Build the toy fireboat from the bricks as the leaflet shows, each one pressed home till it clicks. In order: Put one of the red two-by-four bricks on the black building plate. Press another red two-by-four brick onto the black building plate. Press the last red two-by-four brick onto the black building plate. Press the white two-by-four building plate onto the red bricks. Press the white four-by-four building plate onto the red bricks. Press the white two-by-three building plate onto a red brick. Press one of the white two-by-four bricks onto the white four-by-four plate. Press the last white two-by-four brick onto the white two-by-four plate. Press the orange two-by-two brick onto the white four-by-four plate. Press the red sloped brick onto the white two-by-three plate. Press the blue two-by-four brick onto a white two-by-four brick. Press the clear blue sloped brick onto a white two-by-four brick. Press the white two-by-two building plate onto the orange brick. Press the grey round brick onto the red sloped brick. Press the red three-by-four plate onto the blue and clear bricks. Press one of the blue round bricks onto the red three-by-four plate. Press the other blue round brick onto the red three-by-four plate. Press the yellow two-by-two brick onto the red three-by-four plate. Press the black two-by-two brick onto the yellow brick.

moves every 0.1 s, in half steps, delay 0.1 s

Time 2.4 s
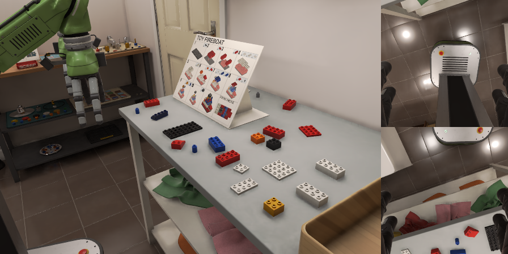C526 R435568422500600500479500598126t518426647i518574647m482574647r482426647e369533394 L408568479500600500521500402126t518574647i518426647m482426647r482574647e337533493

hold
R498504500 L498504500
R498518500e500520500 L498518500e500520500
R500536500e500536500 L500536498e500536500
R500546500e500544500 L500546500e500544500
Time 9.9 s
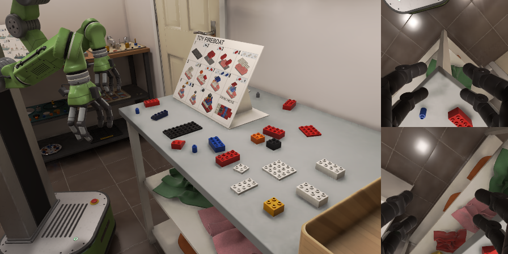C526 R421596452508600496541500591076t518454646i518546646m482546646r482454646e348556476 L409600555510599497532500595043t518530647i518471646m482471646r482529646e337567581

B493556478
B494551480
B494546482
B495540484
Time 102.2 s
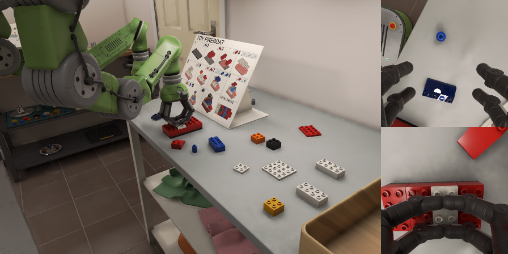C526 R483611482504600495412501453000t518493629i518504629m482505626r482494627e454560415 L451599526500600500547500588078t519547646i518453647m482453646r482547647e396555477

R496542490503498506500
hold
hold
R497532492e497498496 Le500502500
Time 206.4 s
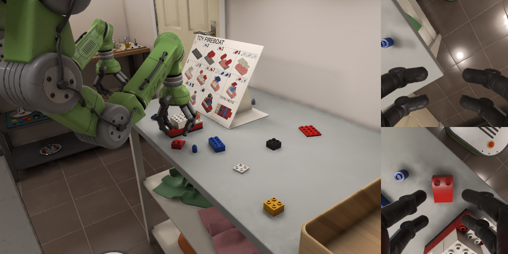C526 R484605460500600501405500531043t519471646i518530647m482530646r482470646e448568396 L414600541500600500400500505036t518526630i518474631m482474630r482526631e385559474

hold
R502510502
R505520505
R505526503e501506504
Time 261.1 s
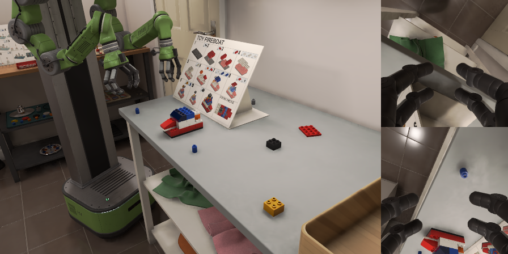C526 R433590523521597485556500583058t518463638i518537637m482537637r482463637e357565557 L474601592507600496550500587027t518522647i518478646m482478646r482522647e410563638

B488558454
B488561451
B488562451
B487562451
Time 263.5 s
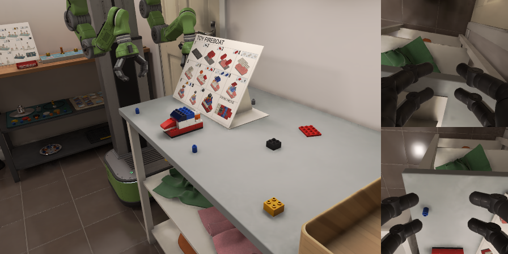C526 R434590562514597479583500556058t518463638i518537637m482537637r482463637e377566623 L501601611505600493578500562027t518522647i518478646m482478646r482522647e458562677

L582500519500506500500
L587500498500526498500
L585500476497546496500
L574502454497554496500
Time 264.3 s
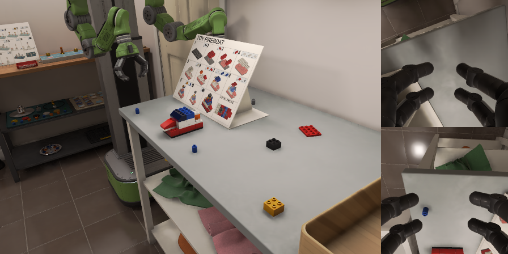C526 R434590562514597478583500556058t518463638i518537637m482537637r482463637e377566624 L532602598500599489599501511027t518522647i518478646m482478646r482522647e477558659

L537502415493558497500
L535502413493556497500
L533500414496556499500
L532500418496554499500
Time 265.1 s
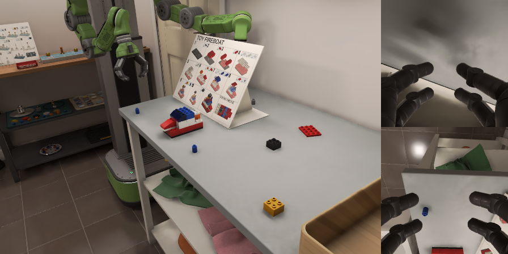C526 R434590562514597479583500556058t518463638i518537637m482537637r482463637e377566624 L547604565490599488580501440027t518522647i518478646m482478646r482522647e501539631

hold
hold
hold
hold
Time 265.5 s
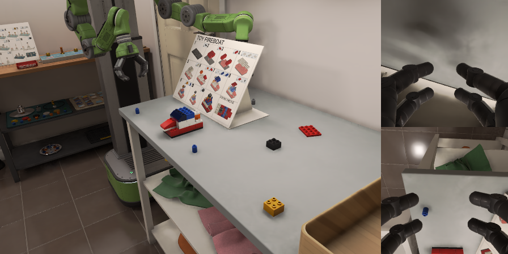C526 R434590562514597479583500556058t518463638i518537637m482537637r482463637e377566624 L547604563490599488577500437027t518522647i518478646m482478646r482522647e502536628

hold
L496498499
hold
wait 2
B503500500
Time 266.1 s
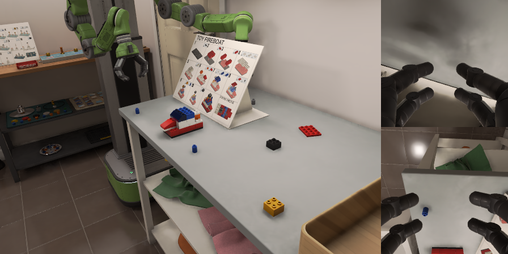C526 R434590562514597479583500556058t518463638i518537637m482537637r482463637e377566624 L547604562490599488577500437027t518522647i518478646m482478646r482522647e502536628

B512500500
B524500500
B535500500
B542500500
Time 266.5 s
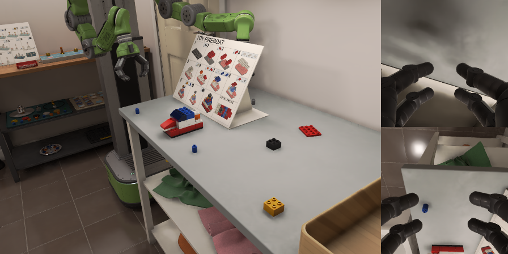C526 R436589558515596478583500556058t518463638i518537637m482537637r482463637e380566619 L549603559490599487577499437027t518522647i518478646m482478646r482522647e505536623

B544501500
B540501500
B532500500
B522500500
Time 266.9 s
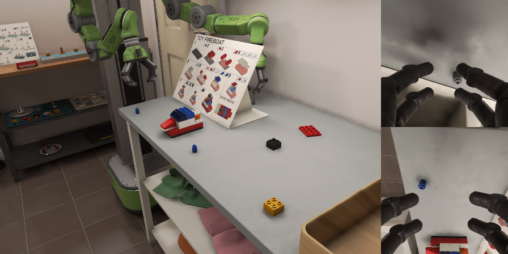C526 R447591540514597479583500556058t518463638i518537637m482537637r482463637e389566603 L560605541490599488577501437027t518522647i518478646m482478646r482522647e514536608

B510500500
hold
hold
hold
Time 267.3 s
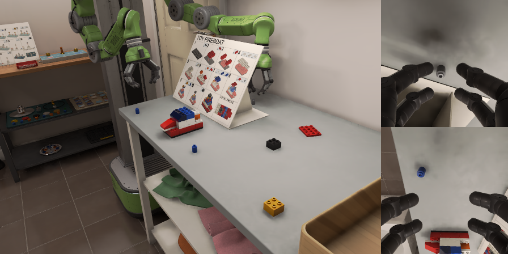C526 R449590536514597479583500556058t518463638i518537637m482537637r482463637e392566599 L562604537490599488577500437027t518522647i518478646m482478646r482522647e517537603

hold
hold
hold
hold
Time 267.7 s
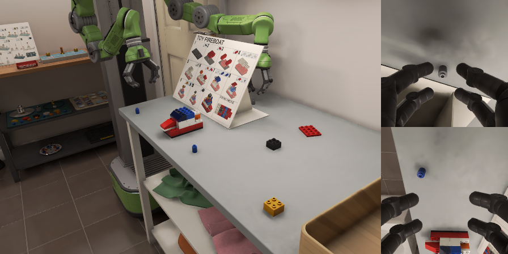C526 R449590536514597479583500556058t518463638i518537637m482537637r482463637e392566598 L562604537490599488577500437027t518522647i518478646m482478646r482522647e517536603

hold
L497496505
L498500502
L499510506
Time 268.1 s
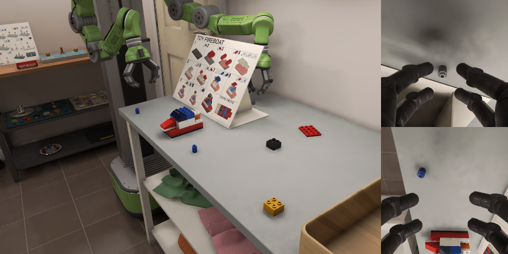C526 R449590537514597478583500556058t518463638i518537637m482537637r482463637e392566599 L562604537490599488577500437027t518522647i518478646m482478646r482522647e517536603

L498520512
L498528512
L499528506
L496524503
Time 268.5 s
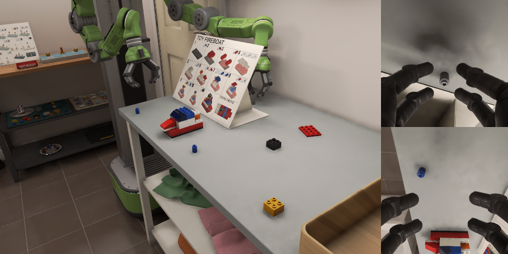C526 R449590536514597479583500556058t518463638i518537637m482537637r482463637e392566598 L562608539490599488577500437027t518522647i518478646m482478646r482522647e517538604

L498518500t500498500i500502500m500502500r500498500
L498514500t500495500i500505500m500504500r500495500
L498508502t500495500m500504500
Lt500495500i500505500m500504500r500495500
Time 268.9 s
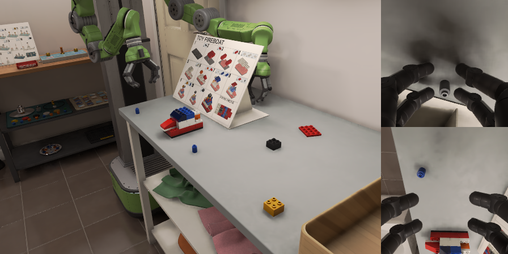C526 R449590536514597479583500556058t518463638i518537637m482537637r482463637e392566598 L562613539490599488577500437023t518520647i518480646m482480646r482520647e517539603

Lt500495500i500505500m500504500r500495500
Lt500495500i500505500m500504500r500495500
Lt500495500i500505500m500504500r500495500
Lt500495500i500505500m500502500r500499500
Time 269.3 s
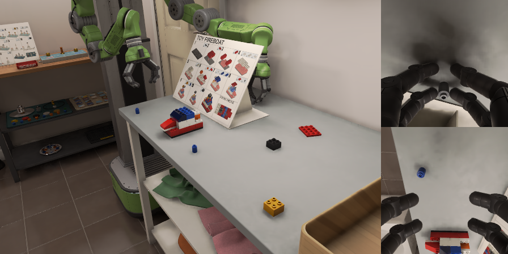C526 R449590536514597479583500556058t518463638i518537637m482537637r482463637e392566598 L562614539490599488577500437011t518513647i518486647m482484646r482514647e517539604

Lt500495500i500505500m500499500
Lt500495500i500505500
Lt500495500i500505500
L496492503t500499499i500503499m500504499r500496498
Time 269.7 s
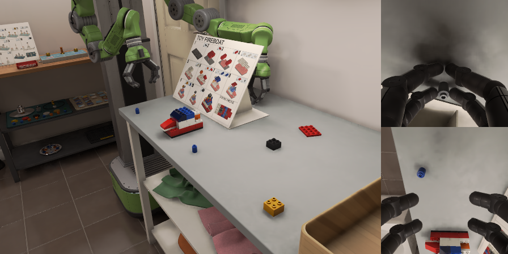C526 R449590536514597479583500556058t518463638i518537637m482537637r482463637e392566598 L562614539490599488577500437000t518507647i518491647m482484647r482514647e517539604

L496482503t500492496i500512494m500515495r500485494
L498470500t500496497i500506496m500509497r500491497
L498458500t500498499i500503498m500505498r500495498
L498460502
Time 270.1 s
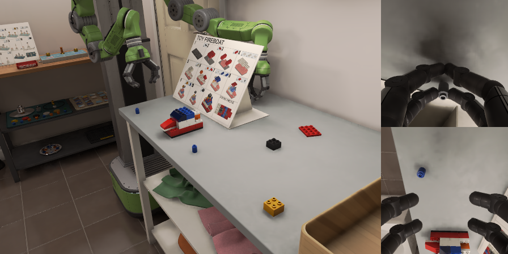C526 R449590536514597479583500556058t518463638i518537637m482537637r482463637e392566598 L562610539490599488577500437000t518505646i518494646m482485647r482512646e517539604

L496470503r500495498
L498480502
hold
hold
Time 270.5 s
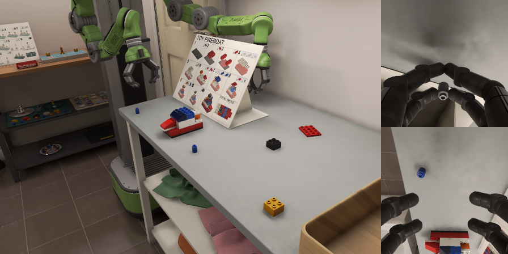C526 R449590536514597479583500556058t518463638i518537637m482537637r482463637e392566598 L562604539490599488577500437000t518506646i518493646m482485646r482513646e516538604

hold
L489496520500486500500
L478492542500470500500
L470490564502456500500
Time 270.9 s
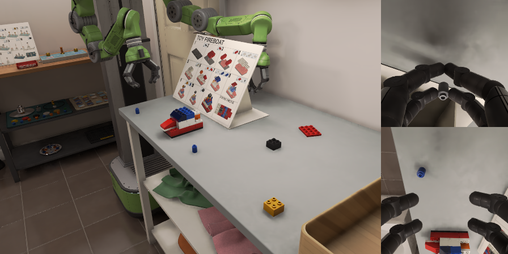C526 R449590536514597479583500556058t518463638i518537637m482537637r482463637e392566598 L561603542491599487582500443000t518506646i518493646m482485646r482513646e515539606

L463488575502448500500
L460492579502446500500
L462494579502444502500
L462496577502444502500
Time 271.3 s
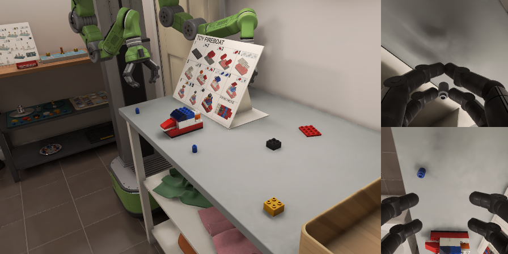C526 R449590537514597479583500556058t518463638i518537637m482537637r482463637e392566598 L554601558498599485597499478000t518506646i518493646m482485646r482513646e504551620

L460498577504444501500
L460496577504444501500
L460496577502444502500
L458498580503444504500
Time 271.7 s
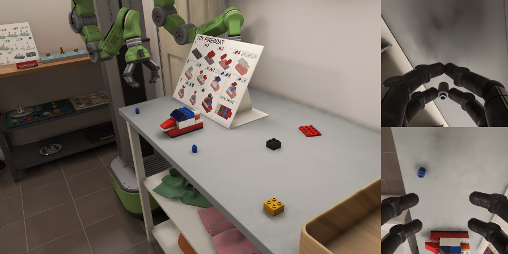C526 R449590536514597479583500556058t518463638i518537637m482537637r482463637e392566598 L546600575504599486598499520000t518506646i518493646m482485646r482513646e492558634

L460498577505446503500
L461498571504454501500
L464498565502464502500
L472500551502480502500
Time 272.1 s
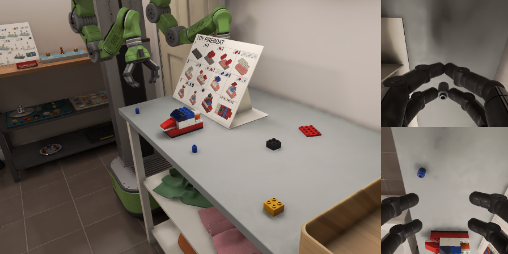C526 R449590536514597479583500556058t518463638i518537637m482537637r482463637e392566598 L537599591507599489584500554000t518506646i518493646m482485646r482513646e480562646

L479500536
L489500520
hold
hold
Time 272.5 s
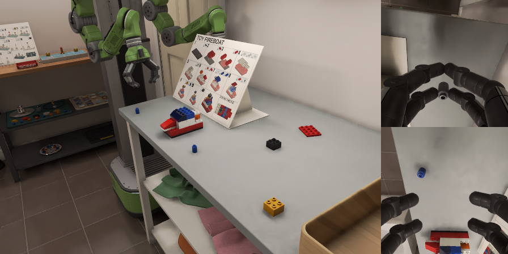C526 R449590536514597479583500556058t518463638i518537637m482537637r482463637e392566598 L534599597507599490581500559000t518506646i518493646m482485646r482513646e475562651

hold
hold
B500499501
B496493511
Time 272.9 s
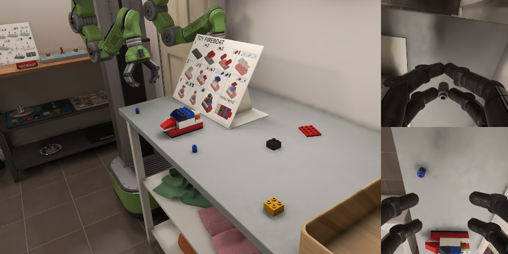C526 R449590536514597479583500556058t518463638i518537637m482537637r482463637e392566598 L534600597507599490581500559000t518506646i518493646m482485646r482513646e475562651

B491483528
B486473544
B484469549
B486472544
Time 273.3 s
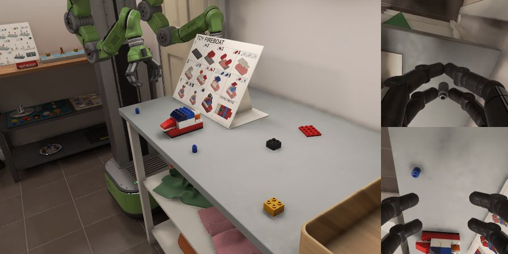C526 R451590539516597480577500564058t518463638i518537637m482537637r482463637e388566596 L529600608508599491575500566000t518506646i518493646m482485646r482513646e466562655

B491481530
B496491514
B499492509
B499483517
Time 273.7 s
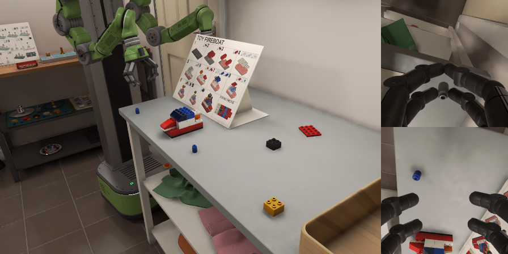C526 R449590541518597481572500570058t518463638i518537637m482537637r482463637e383566592 L522599616509599492569500572000t518506646i518493646m482485646r482513646e456562659

B498470530
L485492496t500499499i500503499 B496459540
B495450548
Lt500498499 B495443554
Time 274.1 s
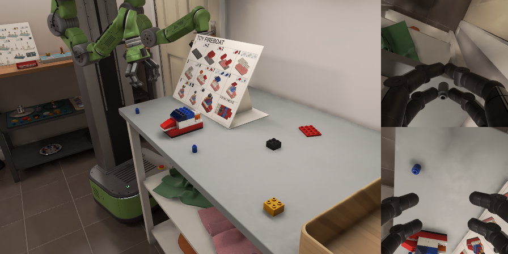C526 R449590538519597483564500577058t518463638i518537637m482537637r482463637e378566584 L514600620509599492562500579000t518506646i518493646m482485646r482513646e445562656

B496440558
B497439560
B497441558
B496444554
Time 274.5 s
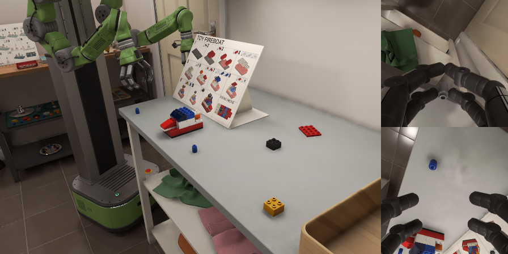C526 R446590532522597487550500587058t518463638i518537637m482537637r482463637e369566565 L496599623511599494547500588000t518506646i518493646m482485646r482513646e422562648

B496451548
B497459541
B497469531
B498480519
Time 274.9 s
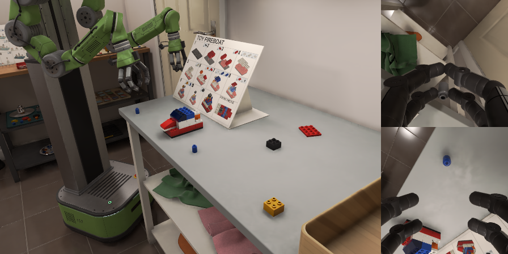C526 R444590526524597491537500593058t518463638i518537637m482537637r482463637e364566548 L481599624512599496534500594000t518506646i518493646m482485646r482513646e404562637

B499492508
B500496506
B500491513
B499483523
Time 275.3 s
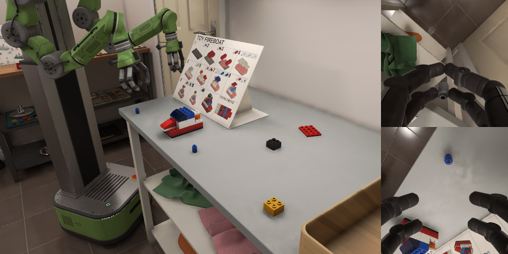C526 R446590526524597491534500594058t518463638i518537637m482537637r482463637e363566543 L479600625511599496531500595000t518506646i518493646m482485646r482513646e399562634

B498475532
B498468541
B499462550
B499457558
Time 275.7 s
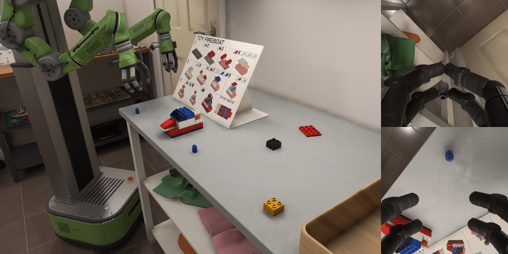C526 R447590525525597494524500597058t518463638i518537637m482537637r482463637e363566535 L469599627512599498520500598000t518506646i518493646m482485646r482513646e391562629

B499452564
B499448569
B500446573
B500443577
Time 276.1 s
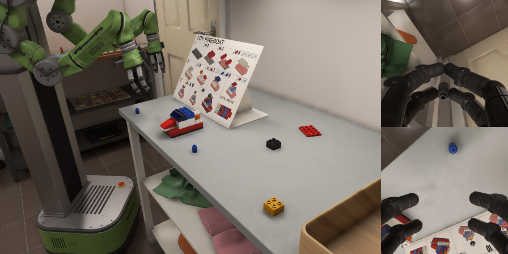C526 R452590525526597499504500600058t518463638i518537637m482537637r482463637e367566518 L453600630512599500500500600000t518506646i518493646m482485646r482513646e376562616

B499441579
B499440579
B500441579
B500442577
